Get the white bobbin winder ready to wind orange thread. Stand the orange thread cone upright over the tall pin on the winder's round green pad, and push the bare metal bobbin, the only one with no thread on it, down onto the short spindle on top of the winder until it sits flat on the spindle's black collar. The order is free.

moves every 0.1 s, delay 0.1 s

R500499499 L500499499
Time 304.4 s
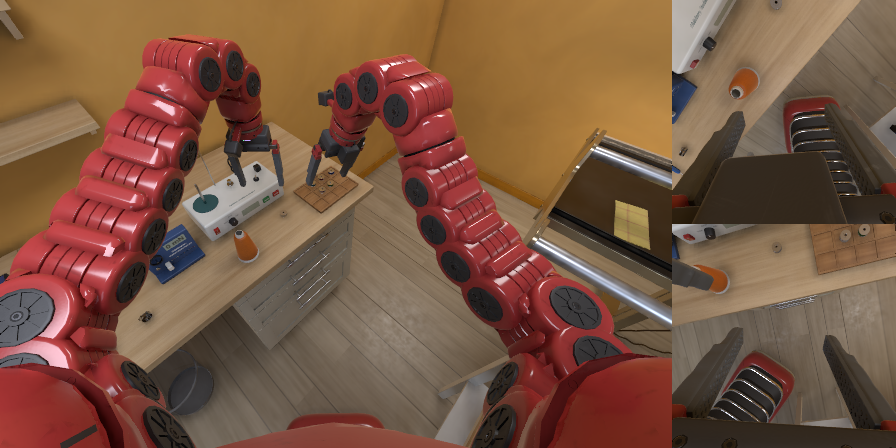C552 R495613373473594518586515549080e539569324 L457618372500600500600500503080e442556326

L500503503502500500500
L500510510504501499464
L499521520507501498500e498519504
R501499498e501500502 L499531529511502496500e497533505
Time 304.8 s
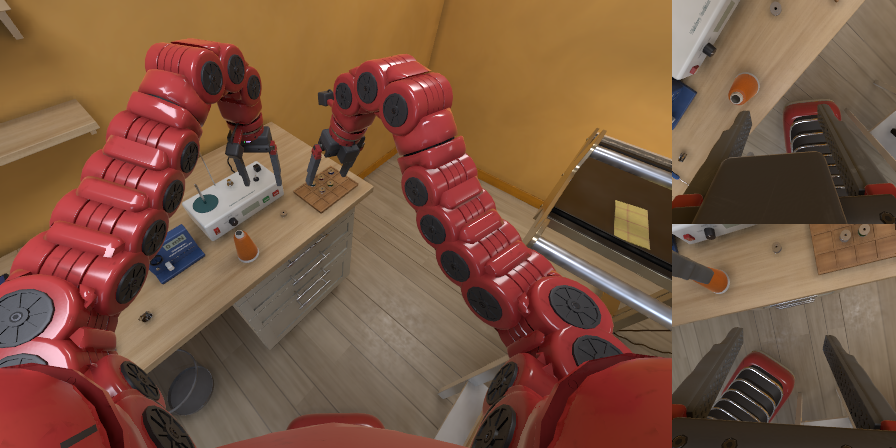C552 R495613373473594518586515549080e539569324 L457621376501600504600499502052e442558326

L500540537515502495500e496543503
Re501500502 L500545540517501496500e495543499
Re500500502 L499549539519501496500e496548494
L500551535521500497500e496551488
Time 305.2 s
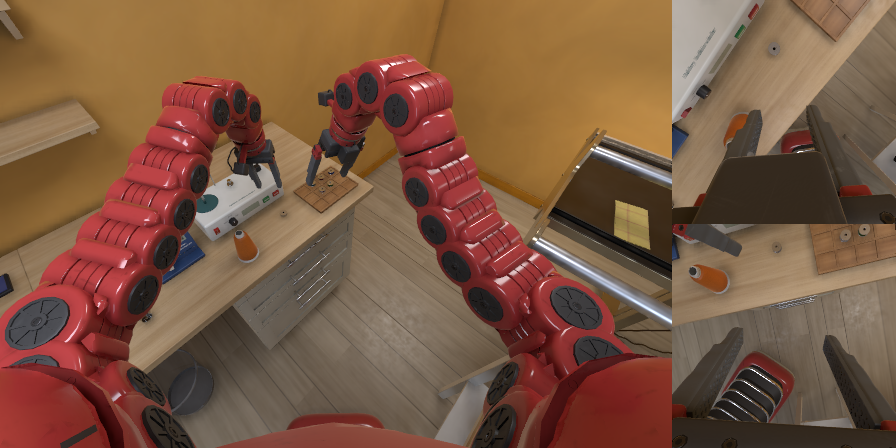C552 R495613373473594518586515549080e539569324 L456635388506598518600494500044e441569327

L501544528519500497500e500551486
L502531518516499499500e506547485
L503517512512500500500e517547488
L501515506509499500500e524549489
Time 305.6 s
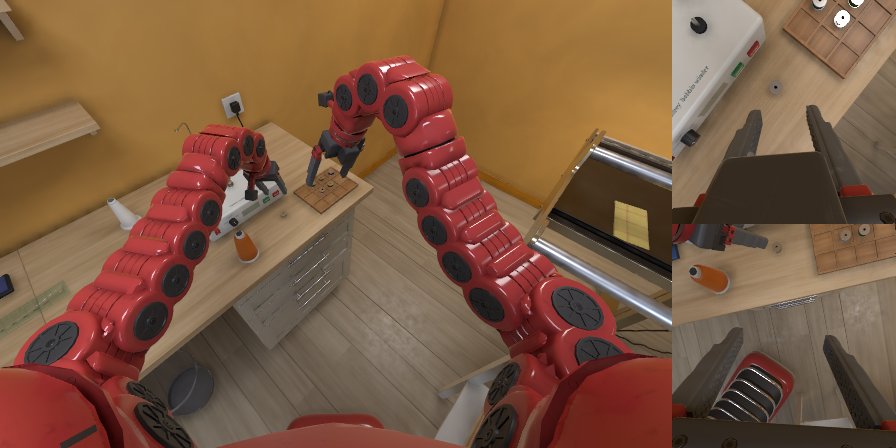C552 R496613373473594518586515549080e540569324 L456650398508592538600492499044e442590322

L499517503507498500500e525543490
L498519503507497500500e522535490
L499518504507498501500e519528490
L500521505510498502500e527534489
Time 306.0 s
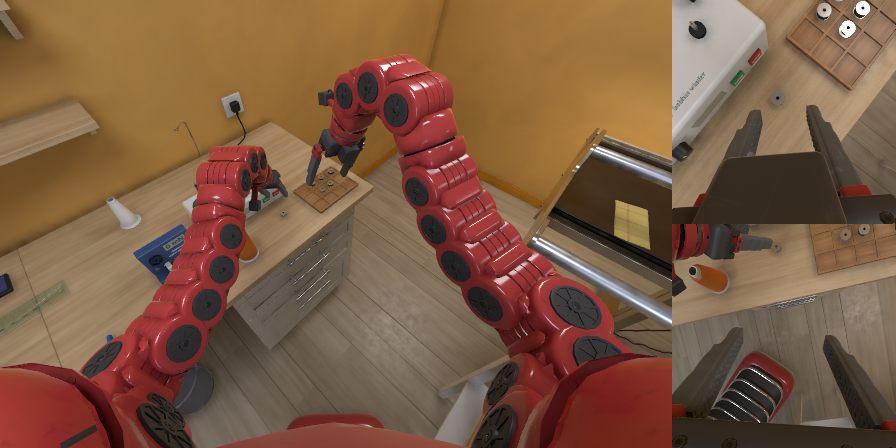C552 R495613373473594518586515549080e539569324 L456657400507589546600492500044e450603319

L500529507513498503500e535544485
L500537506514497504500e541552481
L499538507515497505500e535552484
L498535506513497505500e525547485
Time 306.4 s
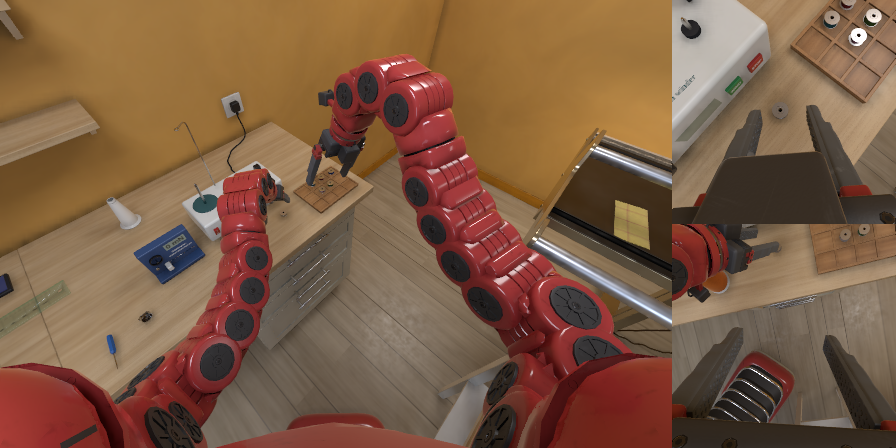C552 R495613373473594518586515549080e539569324 L455668403503581559600495502044e462618313

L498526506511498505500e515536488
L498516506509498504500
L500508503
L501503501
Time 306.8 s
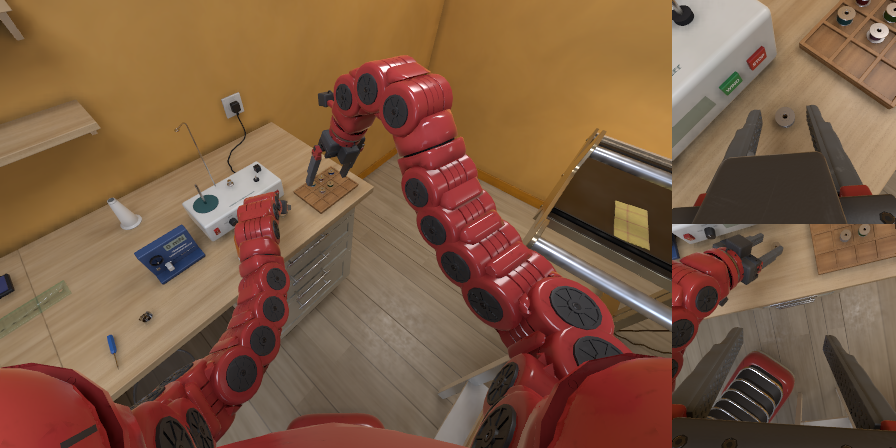C552 R495614373473594518586515549080e539570324 L455676405498574567600500503044e467629310

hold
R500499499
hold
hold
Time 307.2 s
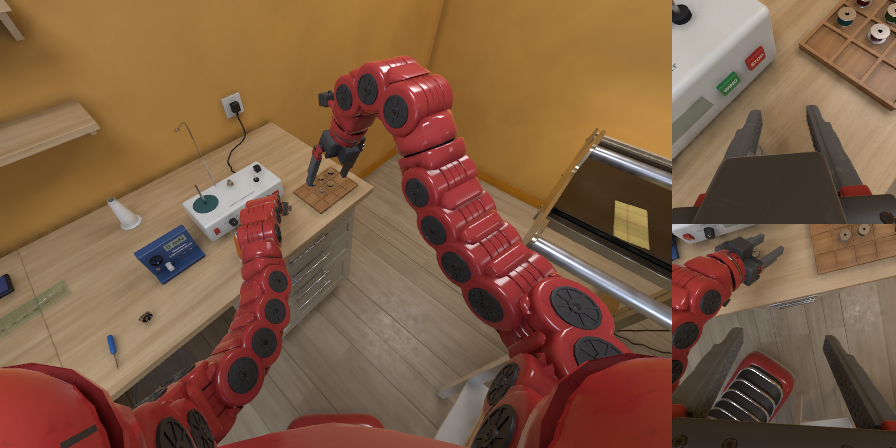C552 R495614373473594518586515549080e539570324 L455677405497574567600500504044e467629310

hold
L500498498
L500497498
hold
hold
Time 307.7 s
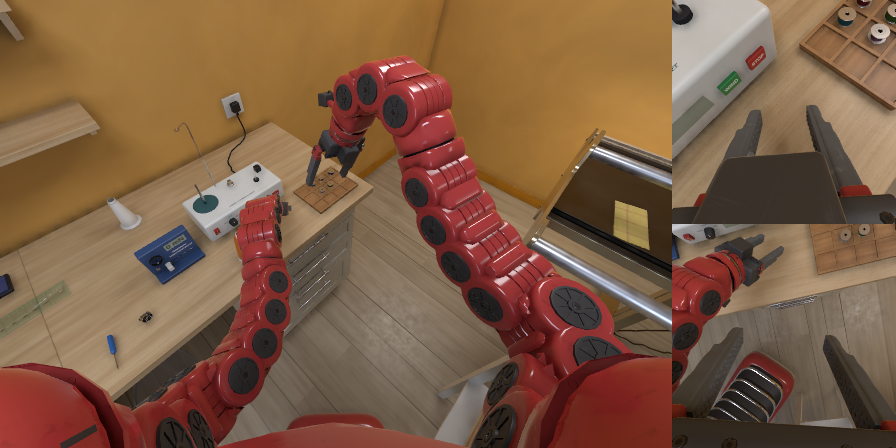C552 R495614373473594518586515549080e539570324 L455676405497574567600500504044e467629309

hold
L498498497500497500500
L496497495501493499500
L494496493501487499500
L491496491501482499500
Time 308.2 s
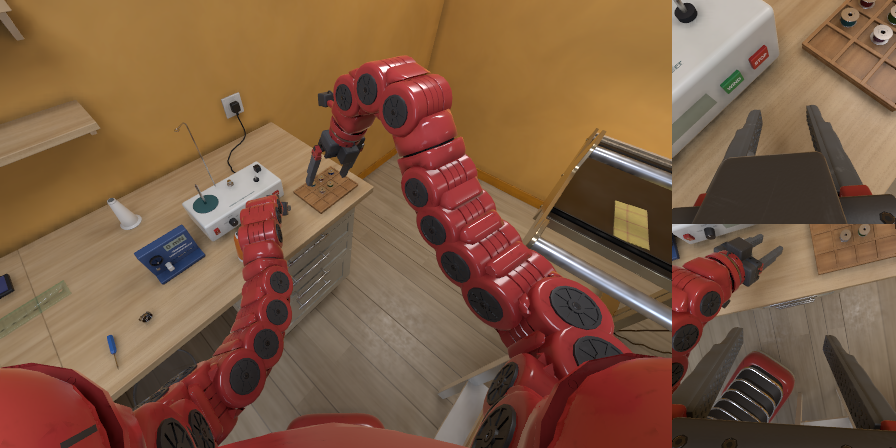C552 R495614373473594518586515549080e539570324 L454676404495574567600499509044e469630308

L489494489501479499500
L487495486501478499500
L487496484501478500500
L486497483501478500500
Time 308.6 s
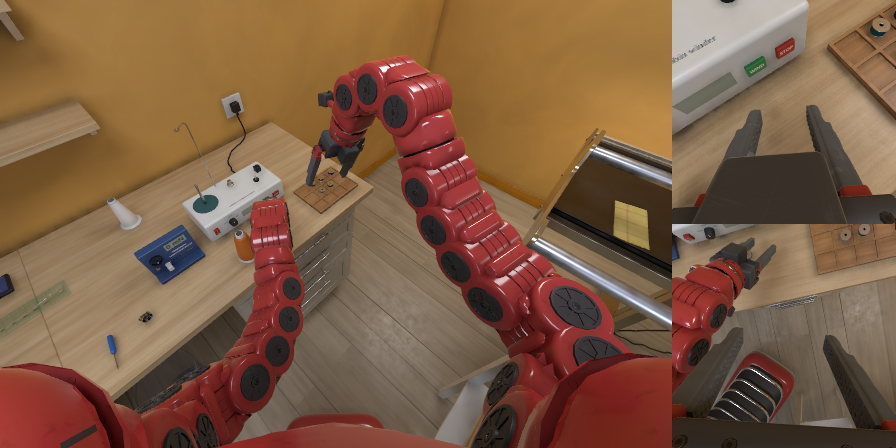C552 R495614373473594518586515549080e539570324 L451675401482573565596498529044e474631307

L484498482500479501500
L483501482499481501500
L482509483498485502500
L483515487498489502500
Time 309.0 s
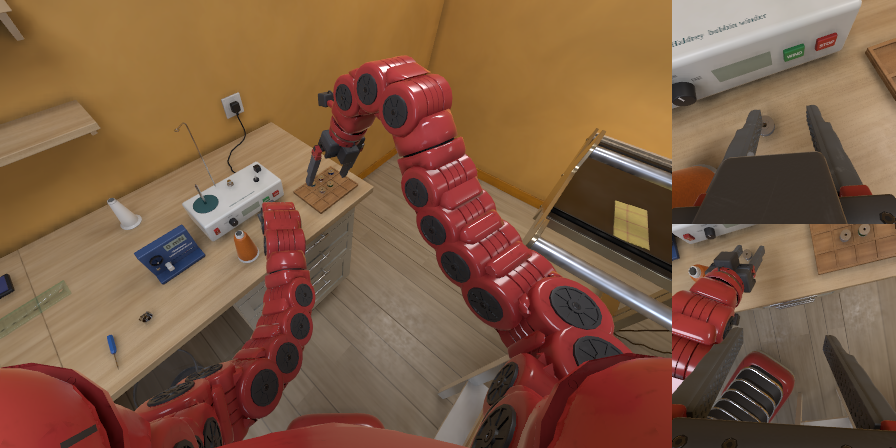C552 R495614373473594518586515549080e539570324 L445675394464573558584498555044e479633306

L488520494499494501500
L492521501
L496518504
L496514503
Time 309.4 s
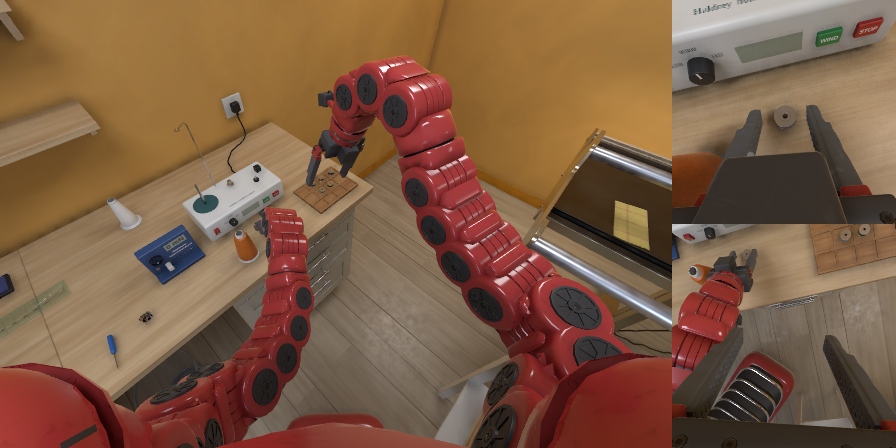C552 R495614373473594518586515549080e539570324 L441683392459574554579500561044e476637306

L498508500
L498503499
L500499499
hold
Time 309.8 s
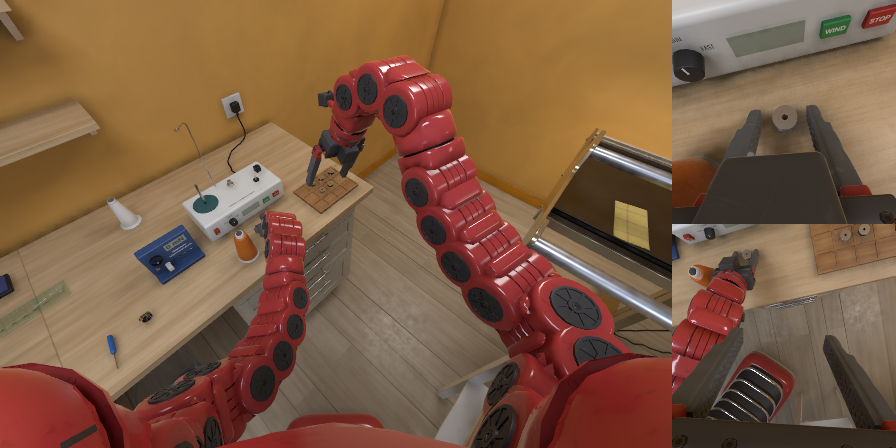C552 R495614373473594518586515549080e539570324 L440686393459574554580500561044e475638306

hold
hold
hold
L500498500
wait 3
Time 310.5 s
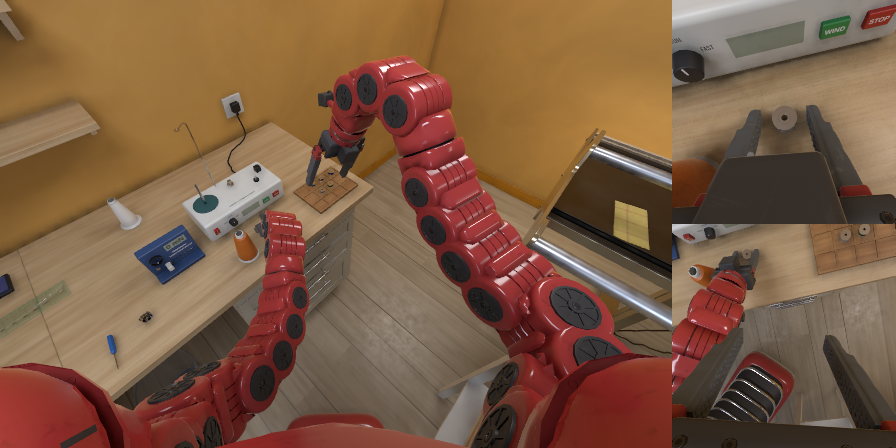C552 R495614373473594518586515549080e539570324 L440686393459574554580500561044e475638307

L501499499500500500460
L501499499500500500460
L500499499500500500460
L500498499500500500469
hold
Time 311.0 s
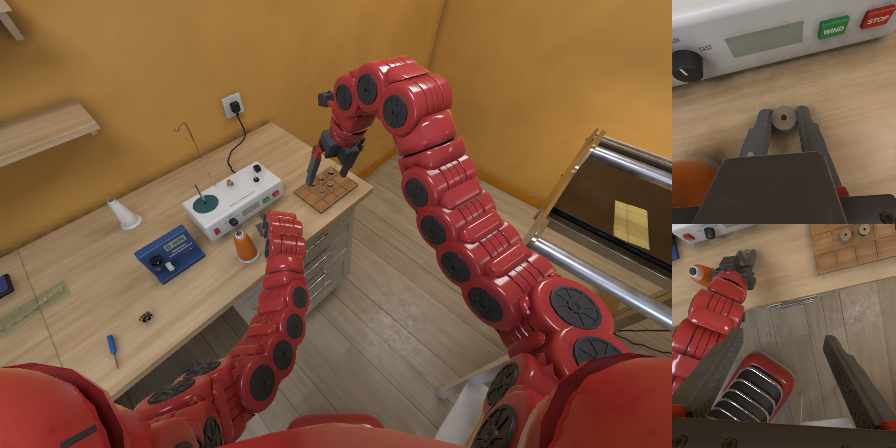C552 R495614373473594518586515549080e539570324 L440686393459574554580500561024e475638307

hold
L500497499
L500490499
L500479499500501500500
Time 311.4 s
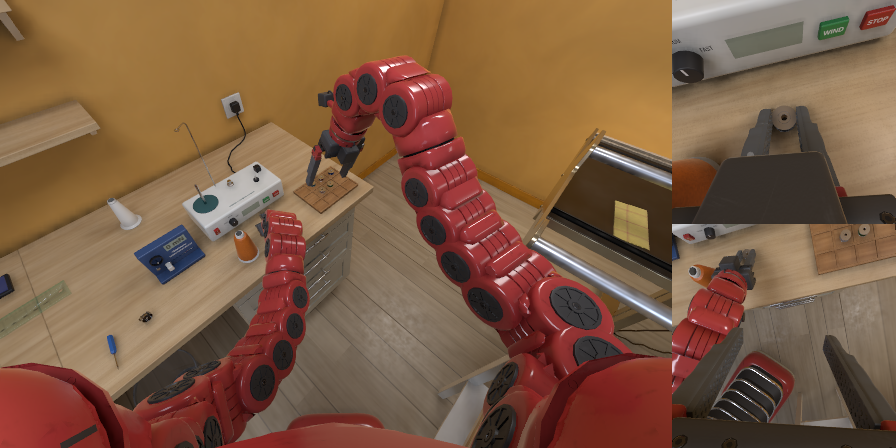C552 R495614373473594518586515549080e539570324 L440685393459574554580500561023e475637307

L500464503500505500500
L499453507500509500500
L499446517500513500500
L498445526500516500500
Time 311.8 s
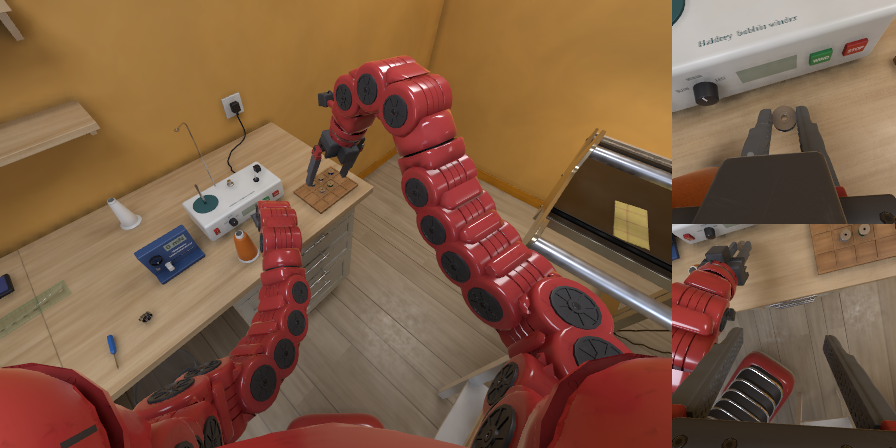C552 R495614373473594518586515549080e539570324 L440673395463574557584499555023e476633307

L495452538500518500500
L491458547500519500500
L487470553501520500500
L485480553501519500500
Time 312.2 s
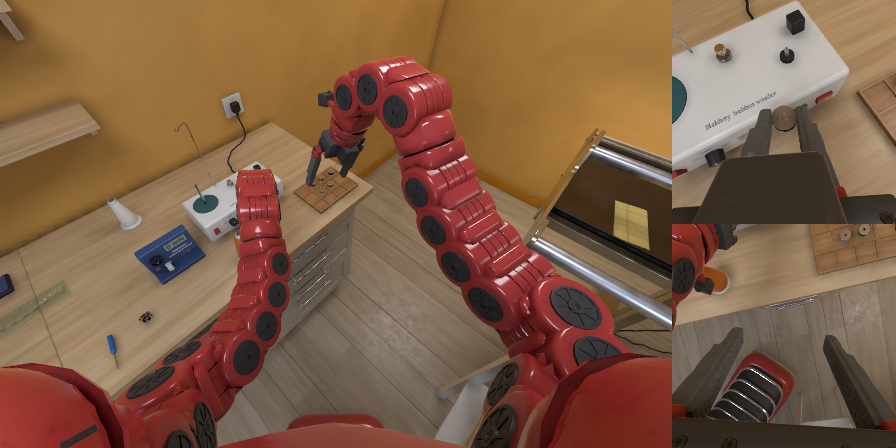C552 R495614373473594518586515549080e539570324 L437656412476574563594501534023e461617320

L485493546501517499500e435463533
L487501538501513498500e449466529
L490507526501509498500e464471524
R501498498 L493508518501505498500e477473521
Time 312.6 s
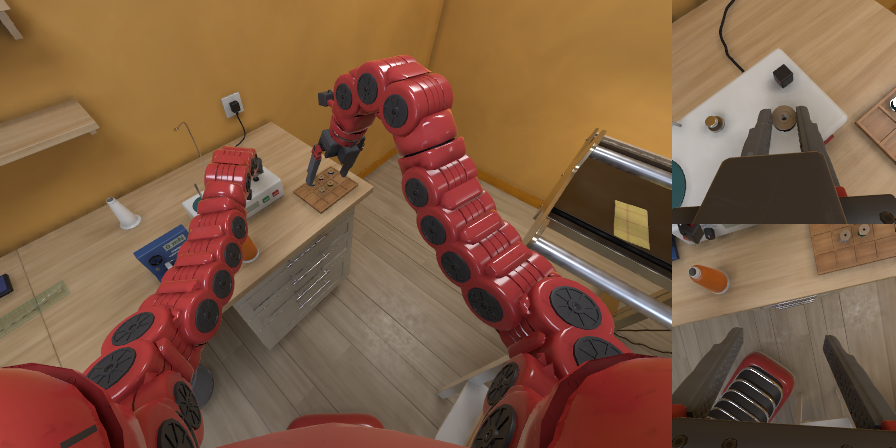C552 R495613373473594518586515549080e539569324 L433655426487574566598501518023e446607329

hold
R501499498 L499501502
hold
hold
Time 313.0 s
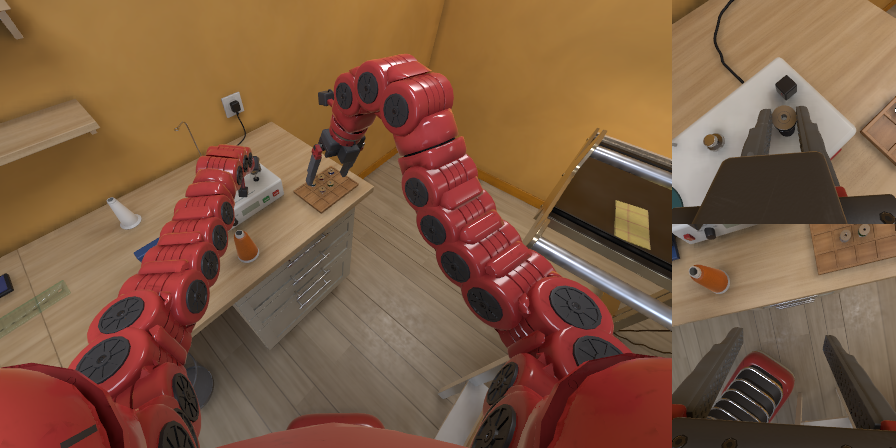C552 R495613373473594518586515549080e539569324 L431656429490573567599500515023e440601333

hold
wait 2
L501499498
L502499497
hold
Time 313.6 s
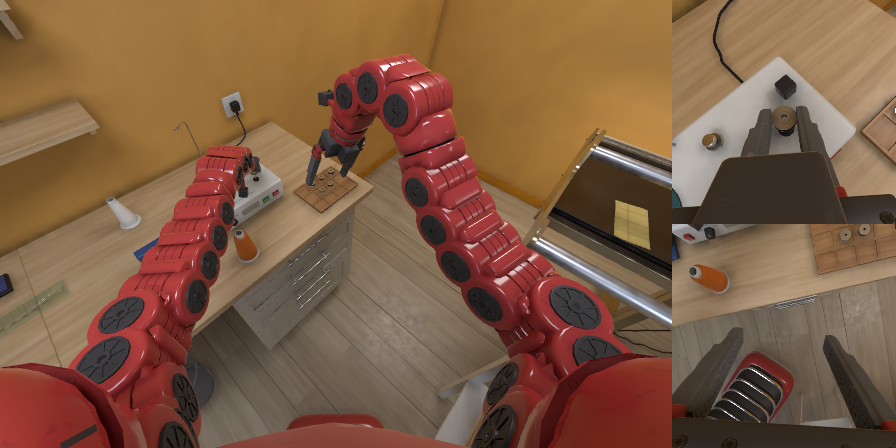C552 R495613373473594518586515549080e539569324 L431657429490574567599500516023e440601333

hold
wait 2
L500501498
L499503498
L499505497
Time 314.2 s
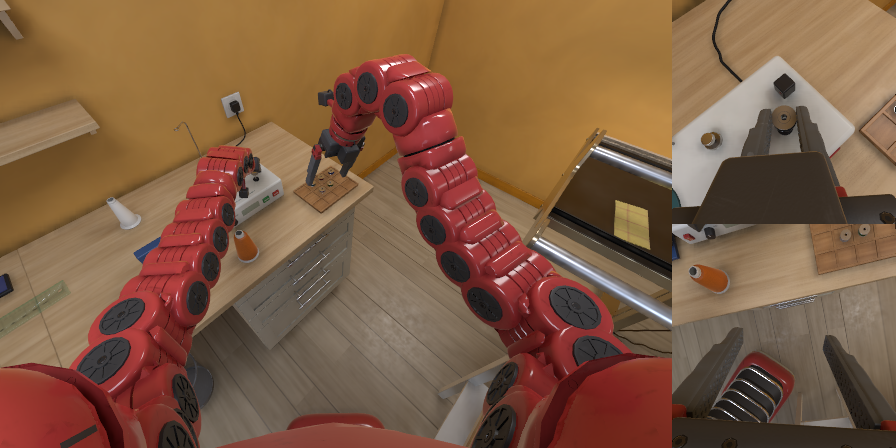C552 R495613373473594518586515549080e539569324 L432657429490574567599500516023e440602333

L500505498
L501505498
L501505498
L501505498
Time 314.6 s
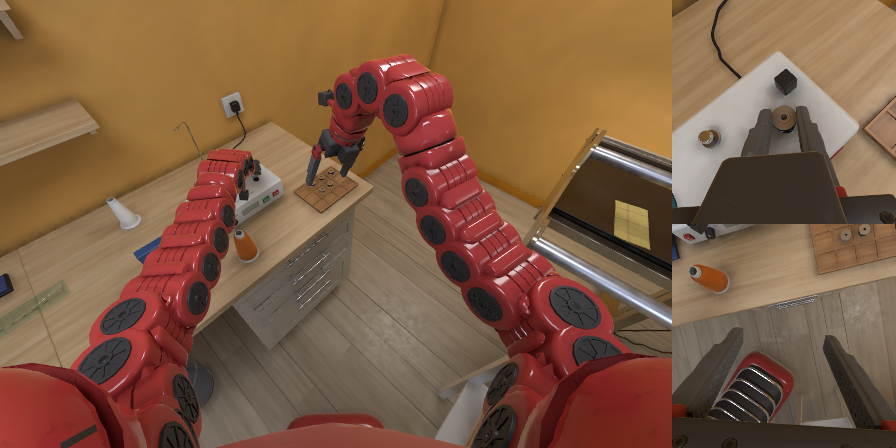C552 R495613373473594518586515549080e539569324 L431659429490573567599500516023e440603333

L500506498
L500505499
L500505498
R500499499 L500505498
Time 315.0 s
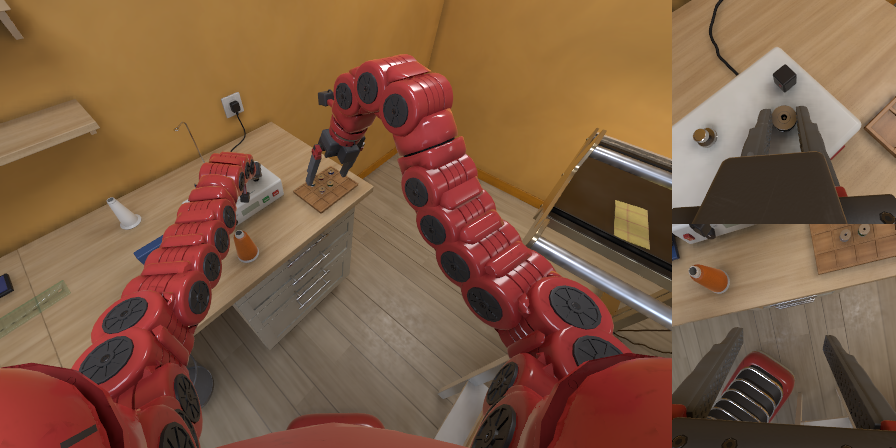C552 R495613373473594518586515549080e539569324 L431662429490573567599500516023e440603333

L500505498
L500503499
hold
hold
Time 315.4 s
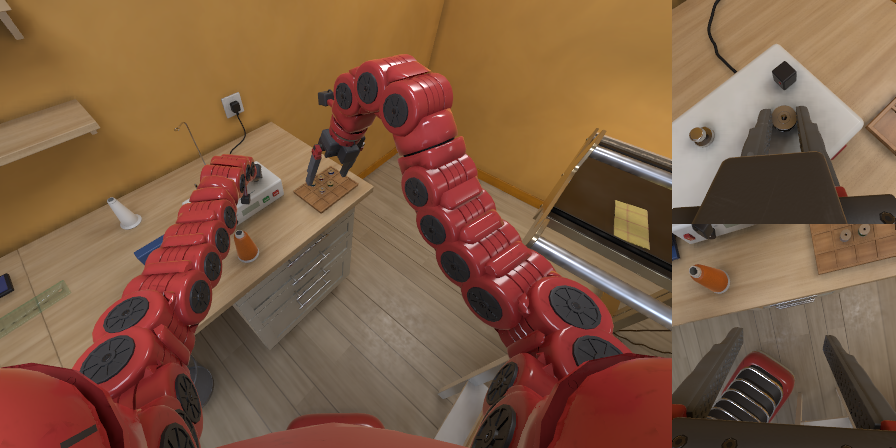C552 R495613373473594518586515549080e539570325 L431663430490573568599500515024e440604334

hold
L500500499500500500500
hold
hold
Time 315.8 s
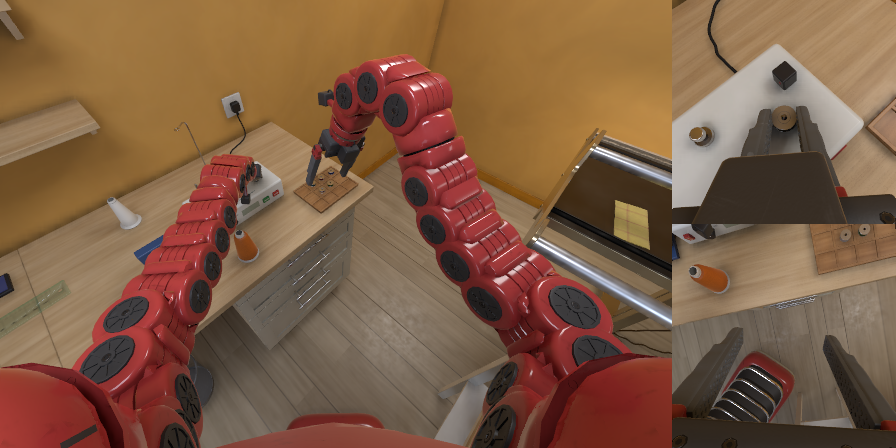C552 R495613373473594518586515549080e539569325 L431663429490573568599500516024e440604333

hold
hold
hold
L500500499499500500518
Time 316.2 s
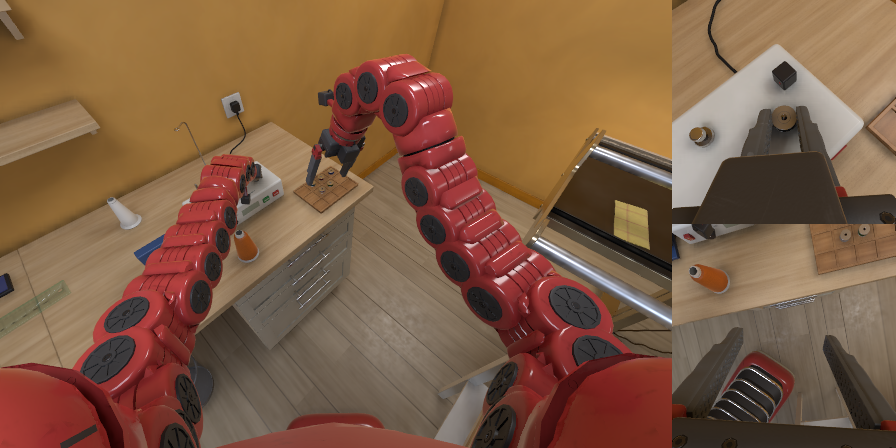C552 R495613373473594518586515549080e539569324 L431663429489573567599500516024e440604333

L500500498
hold
hold
L501496497500501500500
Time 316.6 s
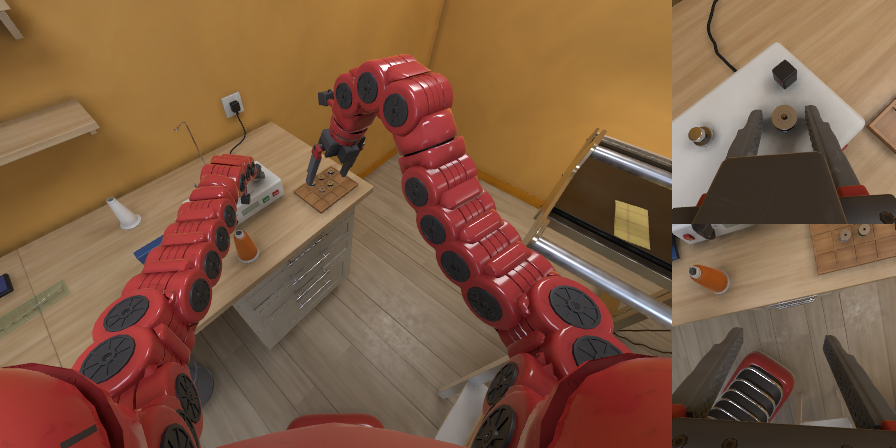C552 R495613373473594518586515549080e539569324 L431663429490574567599500516042e440603333

L501488494
L502480489e498499492
L503477478499500499500e499504482
L501477469499500499500
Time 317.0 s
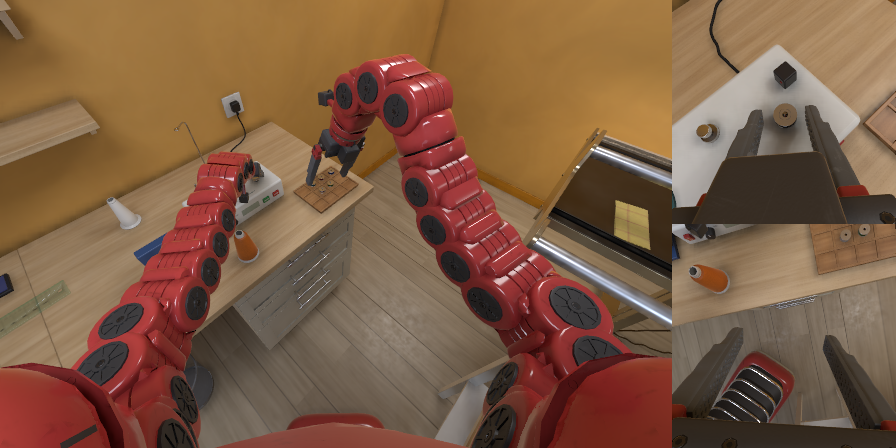C552 R495613373473594518586515549080e539570324 L432658426490574567599500515042e440605329

L500481459498500499500
L499484453498500499500
L499490447497500499538
R501499499 L499496443496500499500
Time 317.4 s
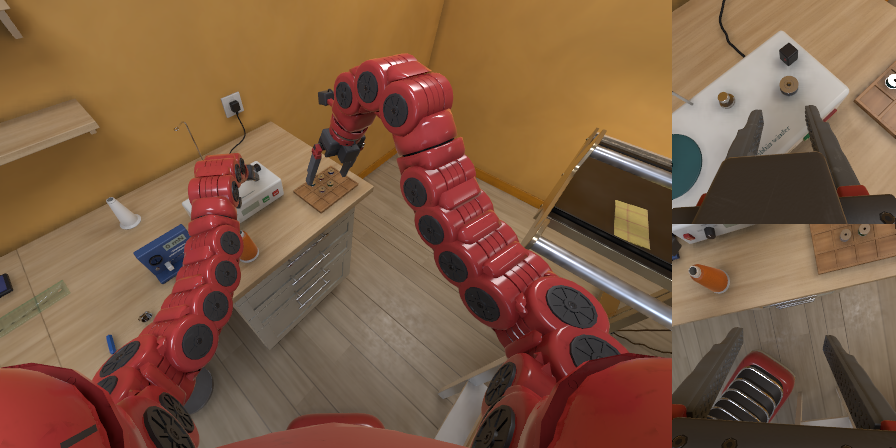C552 R495613373473594518586515549080e539570324 L431652410491575566599498515047e448611317

L498500441495499499500
L499504441494499500500
L499508440493499500500e538506482
Re500500502 L502511438493499500500e532514483
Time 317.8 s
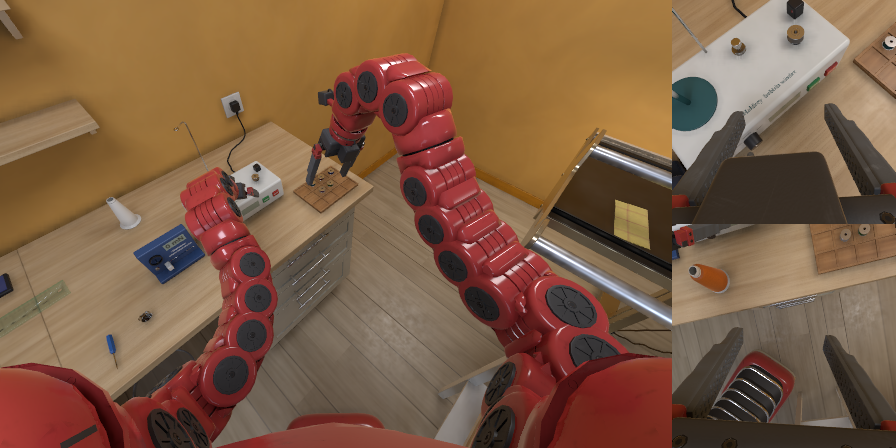C552 R495613373473594518586515549080e539570325 L430653389493578562599497516080e464613308

L503510436493498500500e528519481
L507513436493498501500
L509517437493498501500e527513475
R500499498 L511522443493498501500e526511474
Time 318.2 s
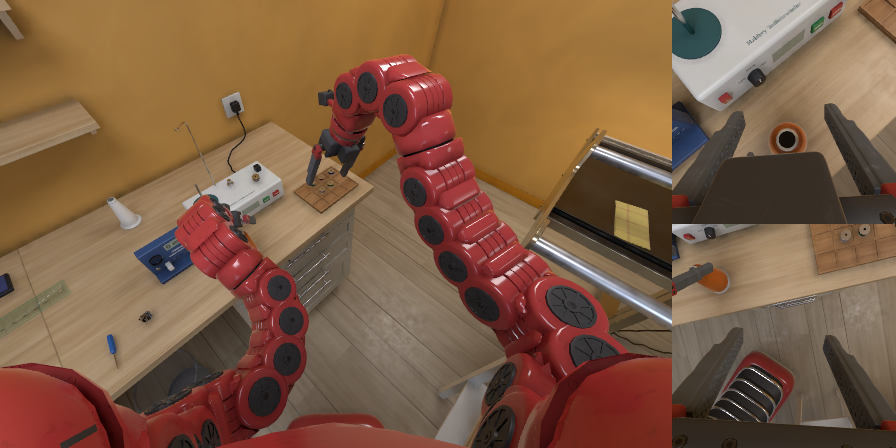C552 R496613373473594518586515549080e539570324 L432658367492582557598498518080e474619300

L511526453494498501500
L508526468496498501500
L503521486499498501500
L499514498500498501500e500513493
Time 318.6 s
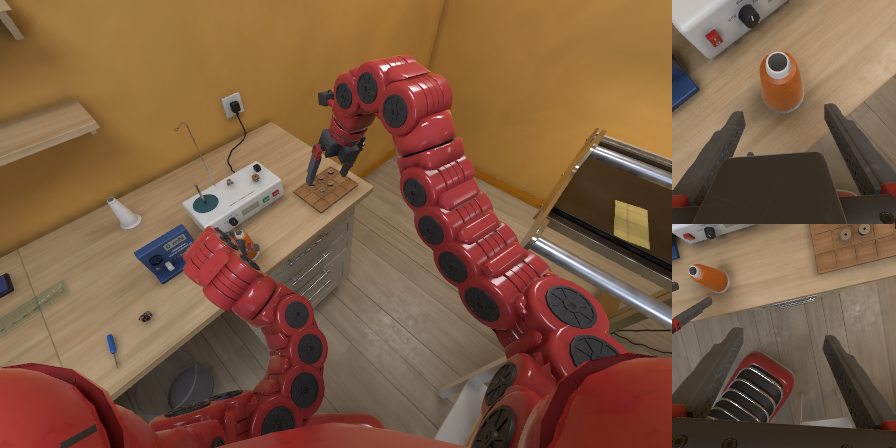C552 R495613373473594518586515549080e538570325 L435667354490584553598499520080e481624291

L499507501
R500499499
L500499499
hold
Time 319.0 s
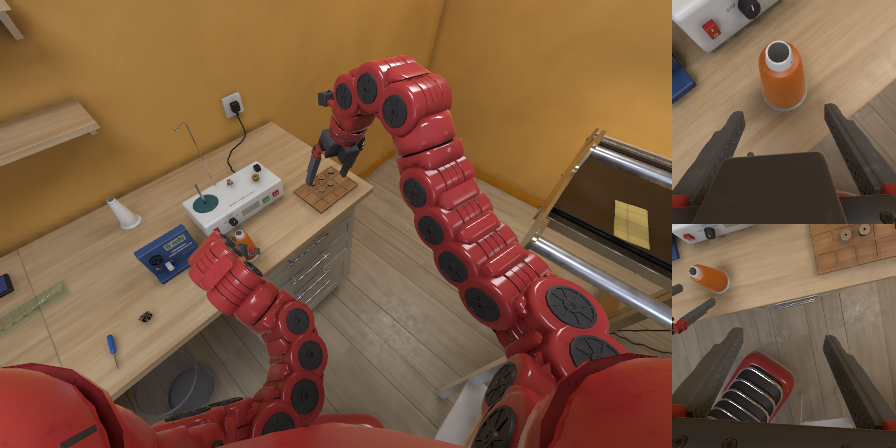C552 R495613373473594518586515549080e539570324 L435669355489584553598500521080e480626290

hold
hold
R500499499
L499499500
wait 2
L500498499
